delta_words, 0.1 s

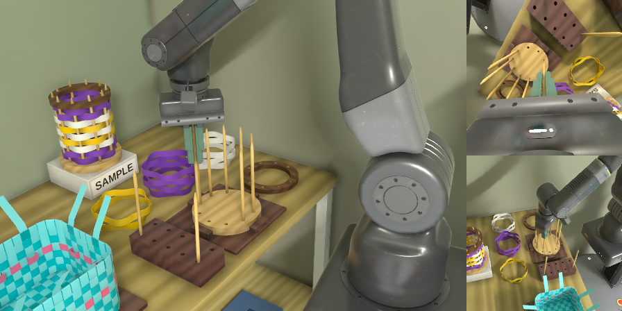R -88 458 860, -1 100 -1, -99 -1 -14, 5. Camera 613, -2 47 88, 100 4 0

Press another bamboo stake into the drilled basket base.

R down 15 away 5 tipaway 0 close 5
